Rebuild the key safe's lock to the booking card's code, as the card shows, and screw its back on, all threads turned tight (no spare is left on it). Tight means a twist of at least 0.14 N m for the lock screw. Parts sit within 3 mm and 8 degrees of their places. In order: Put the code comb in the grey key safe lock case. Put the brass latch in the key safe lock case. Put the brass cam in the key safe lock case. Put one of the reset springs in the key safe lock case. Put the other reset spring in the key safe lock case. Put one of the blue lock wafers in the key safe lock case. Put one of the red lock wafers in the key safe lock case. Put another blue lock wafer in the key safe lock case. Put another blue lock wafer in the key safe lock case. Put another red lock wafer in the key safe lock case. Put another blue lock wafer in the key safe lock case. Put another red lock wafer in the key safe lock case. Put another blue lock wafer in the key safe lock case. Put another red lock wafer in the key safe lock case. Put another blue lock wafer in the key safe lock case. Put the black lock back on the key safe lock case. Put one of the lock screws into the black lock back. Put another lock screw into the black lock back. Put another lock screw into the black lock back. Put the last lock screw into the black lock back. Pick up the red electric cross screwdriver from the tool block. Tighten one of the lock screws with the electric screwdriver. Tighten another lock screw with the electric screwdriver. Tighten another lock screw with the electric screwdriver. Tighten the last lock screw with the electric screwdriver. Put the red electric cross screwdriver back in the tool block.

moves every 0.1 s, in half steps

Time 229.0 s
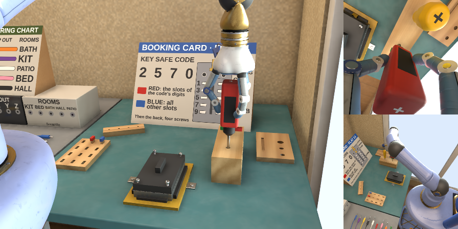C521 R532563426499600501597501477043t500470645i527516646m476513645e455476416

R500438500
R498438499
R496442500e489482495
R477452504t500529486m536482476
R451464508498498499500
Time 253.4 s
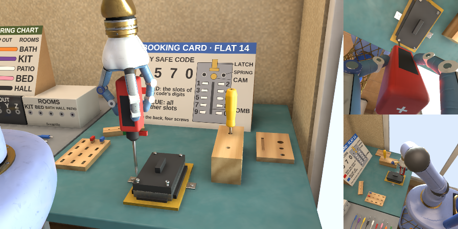C521 R476554401503600502597498474043t500472645i528517646m478515645e409444396

R499506502
R498512504
R499514502
R500510500
hold
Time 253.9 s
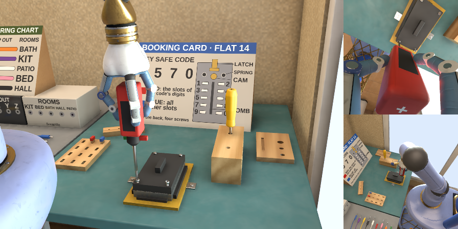C521 R476557402503600502597498474043t500472645i528517646m478515645e410445398

R500500500
hold
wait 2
R500504500
R500508500
R500512500
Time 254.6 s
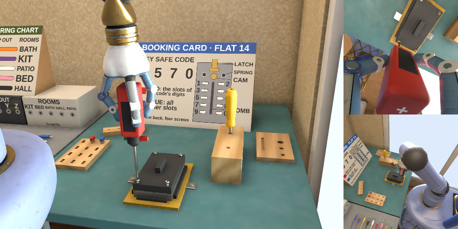C521 R476558402503600502597498474042t500472645i528517646m478516645e411445398

hold
R498510499500500500500i461477475m532478478
hold
hold
hold
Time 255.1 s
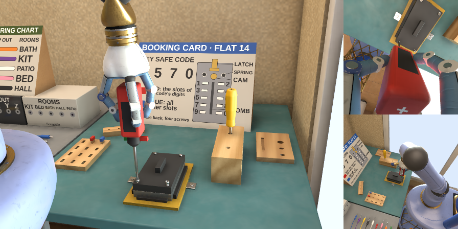C521 R476558402503600503597497475042t500472645i529516646m479516644e411445398

hold
hold
hold
hold
hold
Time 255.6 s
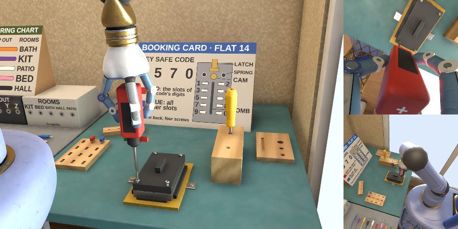C521 R476558402503600502597498475042t500471645i528516646m479515644e411445398

R500508500
hold
hold
R498510499
hold
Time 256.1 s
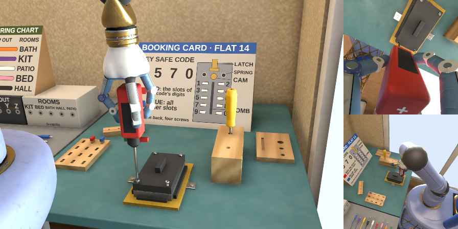C521 R476559402503600502597498475042t500471645i529516646m479515644e411445398

hold
hold
hold
R500510500
hold
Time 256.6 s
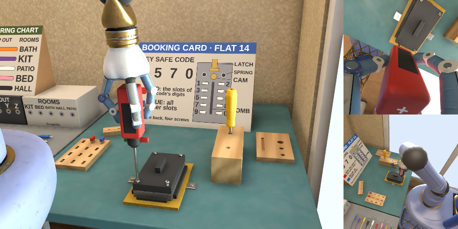C521 R477559402503600502597498475042t500471645i529516646m479515644e411445398

hold
hold
R498508499
R498504499
Rt500528486i460479475m531479479
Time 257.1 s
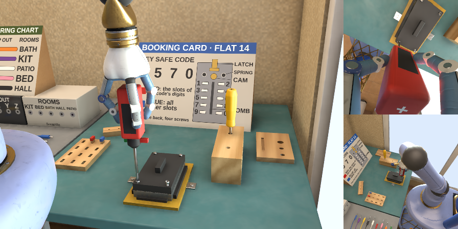C521 R477559402503600502597498475042t500471645i529516646m479515644e412445398

R498504499500502500500
R498502499
hold
hold
hold
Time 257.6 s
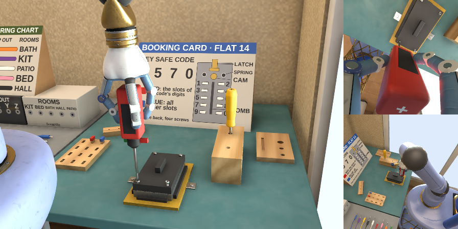C521 R476559402503600502597497474042t500471645i528516646m478515644e411445398

R500504500
R500504500500502500500
hold
R498502499
hold
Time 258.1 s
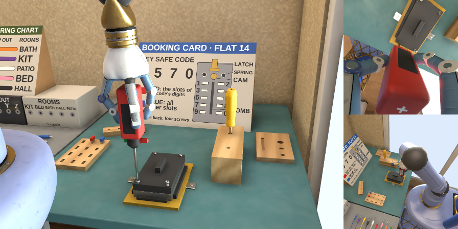C521 R476559402503600502596497473042t500471645i528516646m478515644e411445398

R500502500
hold
R500504500
hold
R500502500500502500500
